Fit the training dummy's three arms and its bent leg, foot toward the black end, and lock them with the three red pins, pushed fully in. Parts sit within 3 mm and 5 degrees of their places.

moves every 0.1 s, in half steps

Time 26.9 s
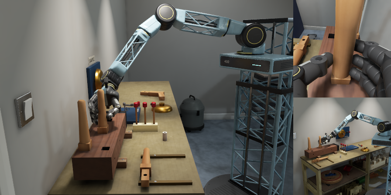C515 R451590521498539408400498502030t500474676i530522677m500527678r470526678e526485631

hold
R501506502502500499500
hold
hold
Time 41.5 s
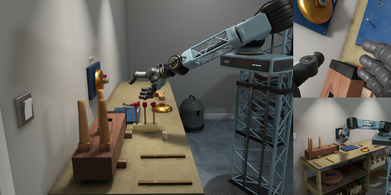C515 R488576601428549550564574520065t500454676i530543678m500543678r470543678e628491514

R512508652468534506500
R514510650468534506500
R514512647468534506500
R514512647468534506500
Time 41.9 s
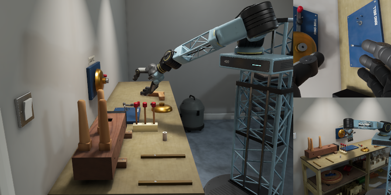C515 R491578634439558554561578486065t500454676i530543678m500543678r470543678e610495518

R516514646470534504500
R516514638471532506500e378486560
R517514629473530505500e383488566
R517514619474528503500e387478574
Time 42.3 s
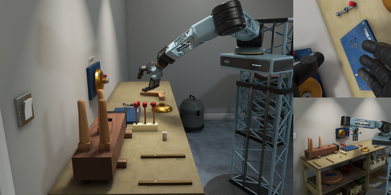C515 R495582663449567553551574456065t500454676i530543678m500543678r470543678e584492530

R514514613475526505500e390468584
R514516611477524504500
R515516608477524504500
R516516606478524505500e409488594
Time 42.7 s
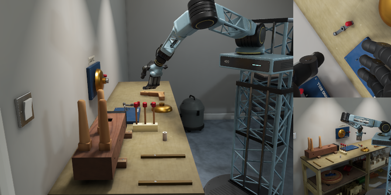C515 R498585686456575550538566435065t500454676i530543678m500543678r470543678e561484550

R516516606478524505500e419538578
R516516604477524504500e424574571
R518518602477524504500e426554589
R521520605477524504500e426508611
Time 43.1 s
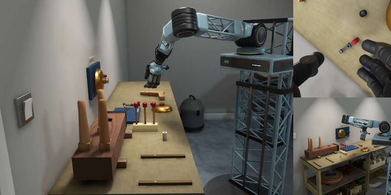C515 R502590709462581544522554419065t500454676i530543678m500543678r470543678e544494568

R520520608478522505500
R521520605478522505500
R521520603478524505500
R521520603478524505500e458482640
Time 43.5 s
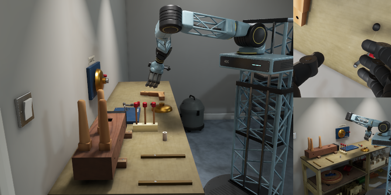C515 R507594732466586537505541409065t500454676i530543678m500543678r470543678e531489596

R521520605478522505500e465490642
R522520604478522505500e474494640
R525522604478522505500e482498640
R525522604478524505500e491502641
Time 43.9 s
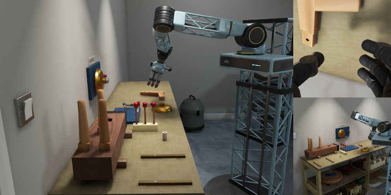C515 R511599751468590529490527404065t500454676i530543678m500543678r470543678e525488627

R525524607478524505500e498506640
R526524609478522505500e506512644
R529526609478522505500e513518640
R529528606478522505500e521524637
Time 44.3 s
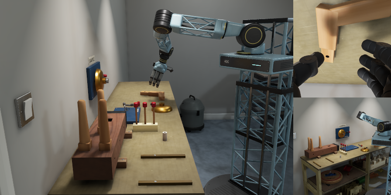C515 R518605777469593517470508405065t500454676i530543678m500543678r470543678e526491658

R526528596483520504500
R517526564490512503500
R506520529494506502500
R501510507
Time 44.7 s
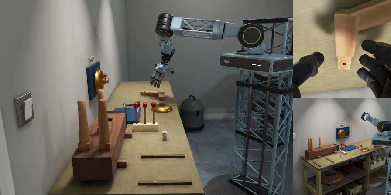C515 R521610789468594512463499407065t500454676i530543678m500543678r470543678e531496677

hold
R500500500
hold
hold
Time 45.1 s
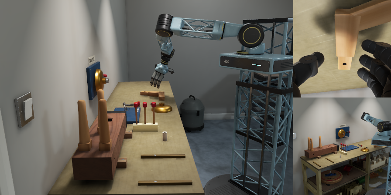C515 R521610789468594513462500407065t500454676i530543678m500543678r470543678e531496677

R496512498
R491526495500498500500
R485544494500496500500
R482554497
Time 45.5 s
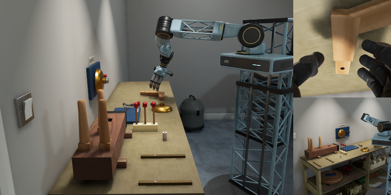C515 R518617789468594512464500407065t500454676i530543678m500543678r470543678e530499677

R486558499500498500500
R490552501
R493540501
R497528500
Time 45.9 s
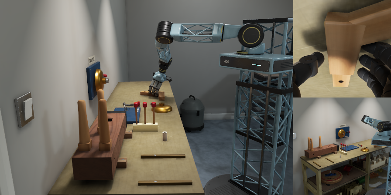C515 R516628789468594512465500406065t500454676i530543678m500543678r470543678e531507680

R498512501
hold
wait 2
Rt500503500i500497500m500496500r500497500
Rt500507500i500493500m500493500r500493500
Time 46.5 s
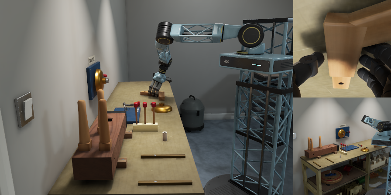C515 R516629789468594512465499406064t500455676i530543678m500542678r470543678e531508680

Rt500510500i500490500m500490500r500490500
Rt500512500i500488500m500494500r500489500
Rt500505500i500495500m500500499r500499500
Rt500501500i500501500m500499499r500499500
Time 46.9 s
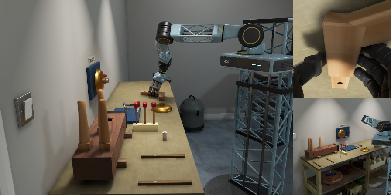C515 R516629789468594512465499406051t500462676i530536678m500537678r470536678e531508680

R500502500t500512497i500495499m500492498r500493498
Rt500524492i500488497m500485497r500486496
Rt500533488i500482496m500481496r500482495
hold
R500492500m500481496r500482496
R500476500
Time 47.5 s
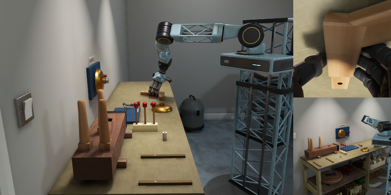C515 R516628789468594511465499407047t500464675i530535678m500535678r470535678e531507680

R498464491500502500500i500483496e496478485
R492460475494506502500e494476477
R486456452487514503500e493462470
R482450429478520502500
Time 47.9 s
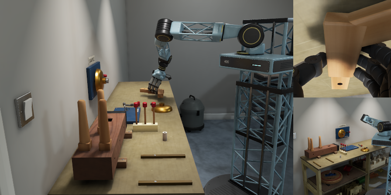C515 R514621784467594509460495409047t500464675i530535678m500535678r470535678e529502675

R478442411474524503500
R473442400473526505500
R472444395470526504500
R472446395470528504500
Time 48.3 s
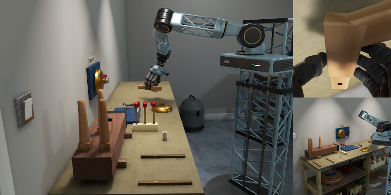C515 R509609763464593498444477421047t500464675i530535678m500535678r470535678e529487665

R474448394470528504500
R474452391470526504500e506440445
R473452390470526504500
R472454393468528506500
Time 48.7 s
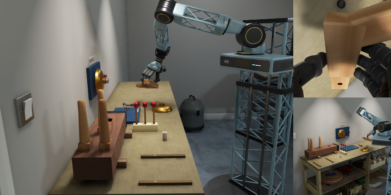C515 R503599740459591487430460440047t500464675i530535678m500535678r470535678e530473652

R472456393468528506500
R473458390468528506500
R473460387470528504500
R474462388470526504500e523446452
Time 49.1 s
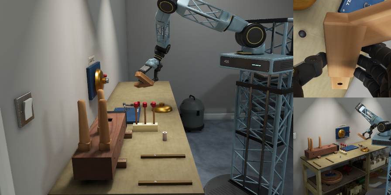C515 R497591716452585478422447467047t500464675i530535678m500535678r470534678e534460641

R474462391471526506500e524450454
R473466390470528507500e528450456
R475468386470528507500
R475468386471526506500
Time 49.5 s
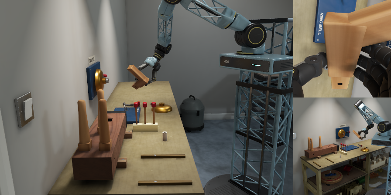C515 R491584692443577472421439496047t500464675i530535678m500534678r470534678e540449630

R474470388471526506500
R474474388468526506500e529460457
R475474386468526506500
R473476384471528506500
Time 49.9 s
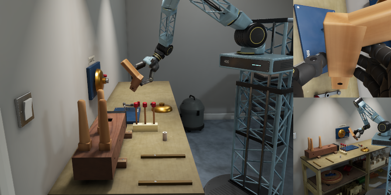C515 R484578667434568469425439525047t500464675i530535678m500534678r470534678e547439620

R476478384471528506500
R476480384471528506500e531476450
R475480386471528506500e530482446
R473482384471526506500
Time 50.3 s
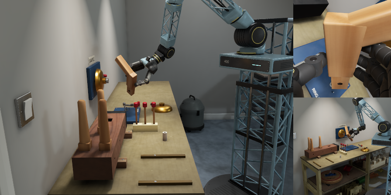C515 R478574642425559471436444553047t500464675i530535678m500534678r470534678e554433609

R473484384472526508500
R475486386472528508500
R475488383471528506500e528498434
R473488381471528506500
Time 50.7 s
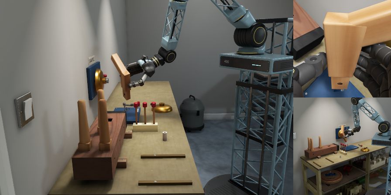C515 R472571617417550476452456576047t500464675i530535678m500534678r470534678e561431597

R473490381474528506500
R472492383474528506500
R472494383471528506500
R471496381471528506500e528522427
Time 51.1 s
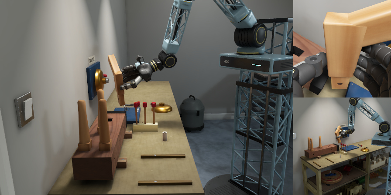C515 R465569592411543485472472592047t500464675i530535678m500534678r470534678e566433583

R471496381472528508500
R472498383472528508500
R474502394474526506500
R475504411478524505500
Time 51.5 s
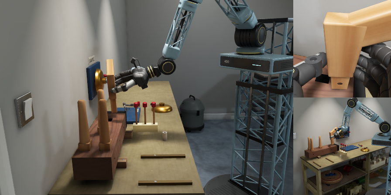C515 R459569568407537496492492599047t500464675i530535678m500535678r470534678e571439569

R483508436485518504500
R492510462491510502500
R497510487496504501500
hold
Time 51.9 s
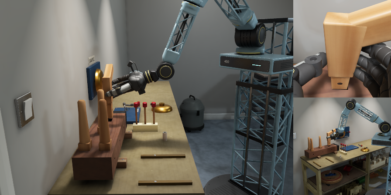C515 R456572558406535502502500600047t500464675i530535678m500535678r470534678e572444563

hold
R500496500
R500496500501500502500
hold
hold
